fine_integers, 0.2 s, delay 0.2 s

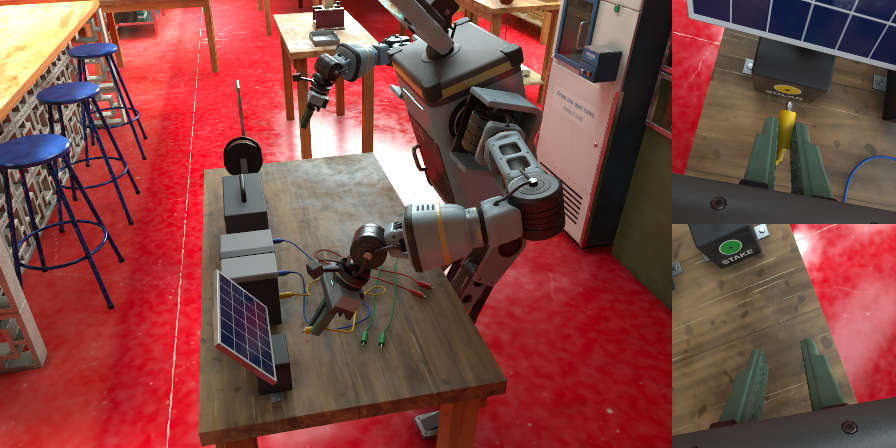R 378 -457 169, 43 -6 -90, -15 -99 -1, 30. L 502 527 129, 53 0 -85, 0 -100 0, 12. Base. Camera 610 1381 903, -15 -84 -53, -98 19 -3
37768,-45723,16910,30321,-2335,6846,2961,50180,52710,12855,30193,-39,8632,1225,0,0,0

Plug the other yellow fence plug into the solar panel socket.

37770,-45719,16913,30320,-2333,6846,2961,50862,52589,8782,30231,-39,8501,0,9,0,-3
